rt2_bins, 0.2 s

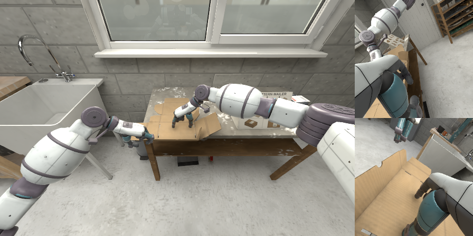R 769 -29 793, 0 0 -100, -1 100 0, 57, tips 21 6 155, 21 113 157, 9 54 80. L 593 175 836, 3 -17 -98, -18 97 -18, 19, tips 24 -30 134, 25 -86 135, 8 -54 93. Base. Head 0 43. Camera 226 0 1361, 73 0 -68, 0 -100 0

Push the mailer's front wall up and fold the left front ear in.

0 128 128 128 128 128 128 112 128 126 128 128 130 128 128 128 130 128 128 128 128 128 128 213 128 128 128 128 128 128 128 128 128 128 128 128 128 128
